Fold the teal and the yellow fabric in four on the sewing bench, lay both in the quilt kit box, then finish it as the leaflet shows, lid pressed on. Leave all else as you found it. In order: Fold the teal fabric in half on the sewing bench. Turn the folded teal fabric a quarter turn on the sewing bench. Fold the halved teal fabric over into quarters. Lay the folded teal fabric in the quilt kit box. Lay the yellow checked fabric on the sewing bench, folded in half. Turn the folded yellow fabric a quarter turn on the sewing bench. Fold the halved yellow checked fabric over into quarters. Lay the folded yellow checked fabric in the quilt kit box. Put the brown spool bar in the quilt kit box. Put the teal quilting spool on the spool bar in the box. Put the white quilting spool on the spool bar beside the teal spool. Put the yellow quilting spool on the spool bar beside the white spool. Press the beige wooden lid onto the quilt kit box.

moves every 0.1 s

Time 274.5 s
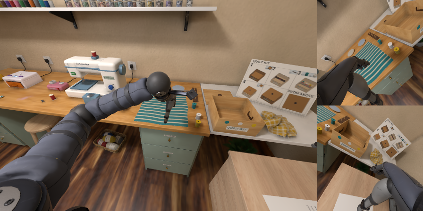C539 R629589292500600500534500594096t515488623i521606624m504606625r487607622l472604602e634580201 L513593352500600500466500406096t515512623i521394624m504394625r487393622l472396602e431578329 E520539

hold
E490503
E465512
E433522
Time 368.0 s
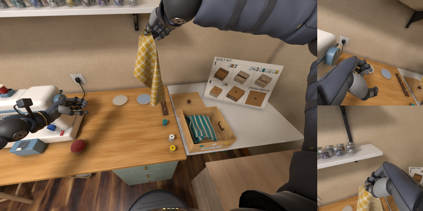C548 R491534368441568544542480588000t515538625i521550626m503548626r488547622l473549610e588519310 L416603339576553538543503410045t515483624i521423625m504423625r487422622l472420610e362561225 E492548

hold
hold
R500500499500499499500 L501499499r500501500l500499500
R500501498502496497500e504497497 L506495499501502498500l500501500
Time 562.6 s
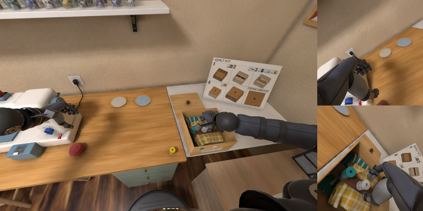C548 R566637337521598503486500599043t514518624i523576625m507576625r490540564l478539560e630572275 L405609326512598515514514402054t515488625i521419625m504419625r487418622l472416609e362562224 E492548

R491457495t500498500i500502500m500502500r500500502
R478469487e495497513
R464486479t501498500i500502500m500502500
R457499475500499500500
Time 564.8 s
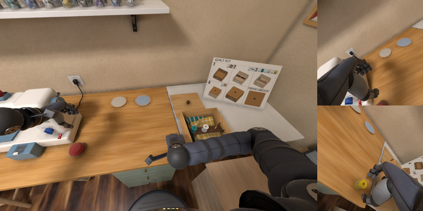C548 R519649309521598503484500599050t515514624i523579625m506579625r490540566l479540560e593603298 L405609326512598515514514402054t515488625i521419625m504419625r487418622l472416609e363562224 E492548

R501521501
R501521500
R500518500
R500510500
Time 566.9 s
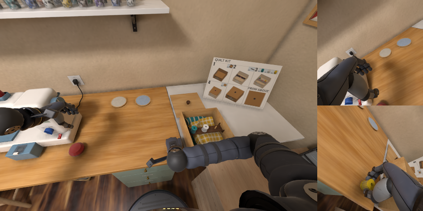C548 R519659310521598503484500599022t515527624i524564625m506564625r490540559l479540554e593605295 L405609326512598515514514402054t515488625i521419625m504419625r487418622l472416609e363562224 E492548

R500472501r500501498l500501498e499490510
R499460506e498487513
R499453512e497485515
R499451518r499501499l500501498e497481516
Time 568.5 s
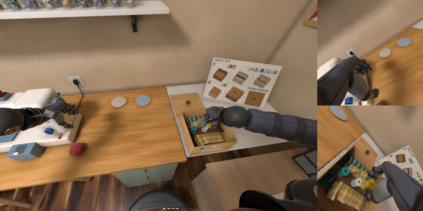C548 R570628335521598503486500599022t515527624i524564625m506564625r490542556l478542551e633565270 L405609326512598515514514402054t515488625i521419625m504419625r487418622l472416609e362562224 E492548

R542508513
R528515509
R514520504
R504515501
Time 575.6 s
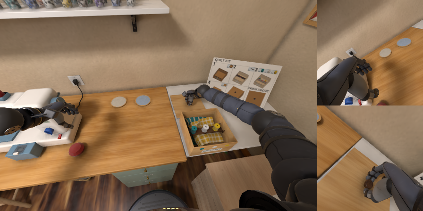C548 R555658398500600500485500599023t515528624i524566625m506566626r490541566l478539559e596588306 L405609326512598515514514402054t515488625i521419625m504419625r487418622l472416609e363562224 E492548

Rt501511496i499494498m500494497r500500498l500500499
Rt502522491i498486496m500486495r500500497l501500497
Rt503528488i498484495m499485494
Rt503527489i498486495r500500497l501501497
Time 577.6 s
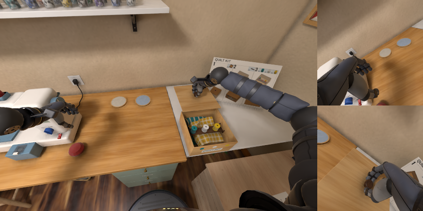C548 R558623381499600500486500599019t515530623i524564625m505564625r490542556l478542551e615573296 L405609326512598515514513402054t515488625i521419625m504419625r487418622l472416609e362562224 E492548

R509501449499501501500
R508501449498501501500
R508501448
R509501449
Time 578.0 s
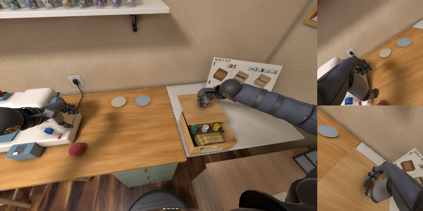C548 R562623359499600499487501599019t515530623i524564625m505564625r490542556l478542551e627569282 L405609326512598515514513402054t515488625i521419625m504419625r487418622l472416609e363562224 E492548

R509503449
R508505451499500501500
R506507459
R504507471
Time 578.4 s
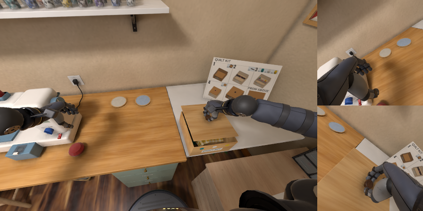C548 R565625341498600498487501599019t515530623i524564625m505564625r490542556l478542551e634563268 L405609326512598515514514402054t515488625i521419625m504419625r487418622l472416609e362562224 E492548

R502505485
R501502495499500500500
hold
hold
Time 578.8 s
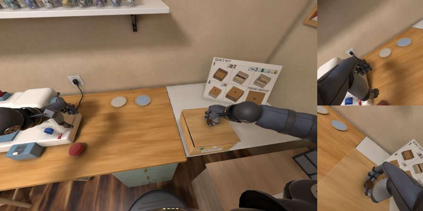C548 R566627335498600497487502599019t515530623i524564625m505564625r490542556l478542551e635561265 L405609326512598515514514402054t515488625i521419625m504419625r487418622l472416609e362562224 E492548

R500504501t502528489m500484493r500501499
R500508502501500500500
R501508502
R502505503502501500500
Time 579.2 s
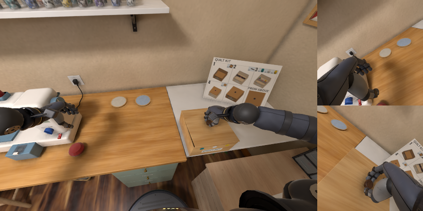C548 R566629336498600498487501599019t515530623i524564625m506564625r490543556l478542551e635562266 L405609326512598515514514402054t515488625i521419625m504419625r487418622l472416609e362562224 E492548

R502503503
R501502502501500500500
R501503501501500499500
R500504499502500499500
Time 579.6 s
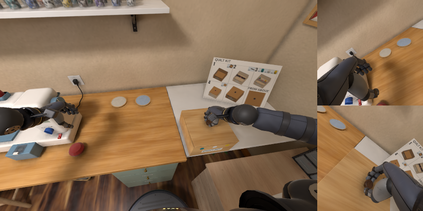C548 R567631337498600500487500599019t515530624i524564625m506564625r490543556l478542551e635563266 L405609326512598515514514402054t515488625i521419625m504419625r487418622l472416609e363562224 E492548

R500505499502500499500
R500505499
R500507499
R501509499
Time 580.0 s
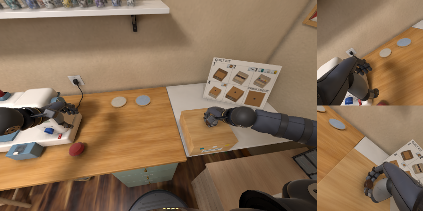C548 R566632337499600502487497599019t515530623i524564625m506564625r490543556l478542551e635563267 L405609326512598515514514402054t515488625i521419625m504419625r487418622l472416609e363562225 E492548

R501509499
hold
hold
R501504500499500500500t501515496i499492498m500492497
R501499500500500500500t500499500i500500501m500499500
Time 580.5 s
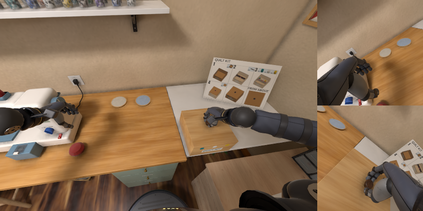C548 R566632337499600503487497599019t515530624i524564625m506564625r490543556l478542551e635563267 L405609326512598515514514402054t515488625i521419625m504419625r487418622l472416609e363562225 E492548

R500490500t500499500i500501500m500501500
R500480500
R500473498t500500499i500501499m500501499
R500471497t500497500i500503500m500503500r500499502l500499501
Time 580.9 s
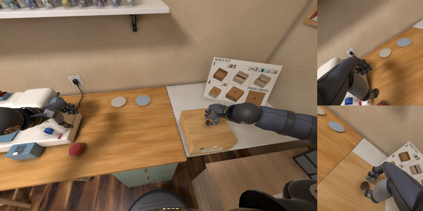C548 R566625337499600503487497599022t515529623i524565625m506565625r490543556l478542551e635561265 L405609326512598515514514402054t515488625i521419625m504419625r487418622l472416609e362562224 E492548

R501469495t500488500i500512500m500512500r500499504l501498503
R501466493t500494501i500506500m500506501l501498506
R502463491t500489501i500511500m500511500r500499506l500500504
R501463489t500496500i500503500m500503500l500499502
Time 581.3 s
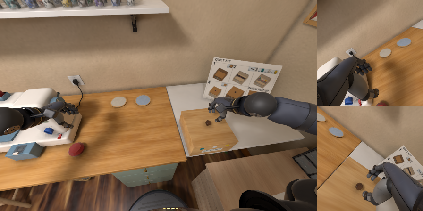C548 R567613334499600503487497599038t515520624i524574625m506574625r490542560l479540555e636556261 L405609326512598515514514402054t515488625i521419625m504419625r487418622l472416609e362562224 E492548

R501467490t500490500i500510500m500510500r500500503l500500502
R501474492r500500502
R501485496r500500502l500500502
hold
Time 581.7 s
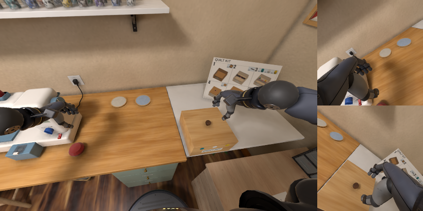C548 R567600331499600503487497599058t515511624i524583625m506583625r490541564l478540558e637553258 L405609326512598515514514402054t515488625i521419625m504419625r487418622l472416609e363562224 E492548

Rr500499501
Rl501500501
Rr500500501
hold
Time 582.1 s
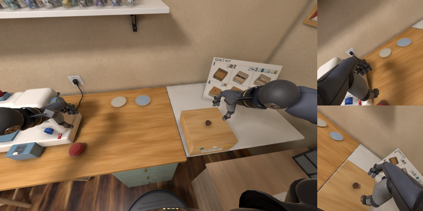C548 R567599331499600503487497599060t515509624i524584625m506584625r490540566l479540559e637553258 L405609326512598515514514402054t515488625i521419625m504419625r487418622l472416609e362562224 E492548

hold
hold
hold
hold
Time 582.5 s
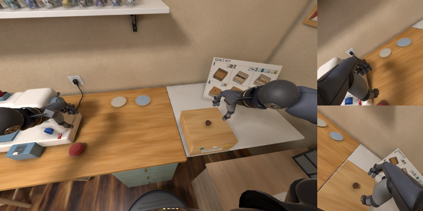C548 R567599331499600503487497599060t515509624i524584625m506584625r490540566l479540559e637553258 L405609326512598515514514402054t515488625i521419625m504419625r487418622l472416609e363562224 E492548

done
